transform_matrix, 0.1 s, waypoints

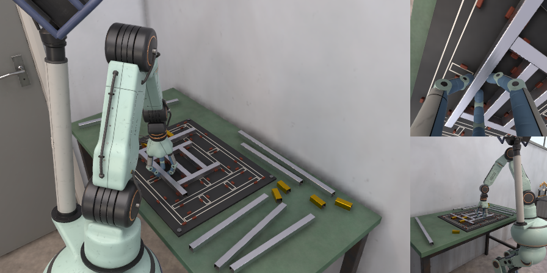R 232 238 20, 0 1 -100, 100 -1 0, 28, tips 0 -19 148, 20 13 147, -20 12 147. Base. Camera -239 -674 844, 49 67 -56, 79 -61 -3
matrix: 0.006 1.000 0.003 0.232 1.000 -0.006 0.013 0.238 0.013 0.003 -1.000 0.020; gripper: 0.028; thumb: 0.000 -0.019 0.148; index: 0.020 0.013 0.147; middle: -0.020 0.012 0.147
base: 0.000 0.000 0.000

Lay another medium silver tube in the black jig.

matrix: 0.010 1.000 0.006 0.232 1.000 -0.010 0.003 0.238 0.003 0.006 -1.000 0.021; gripper: 0.029; thumb: 0.000 -0.021 0.148; middle: -0.021 0.013 0.147
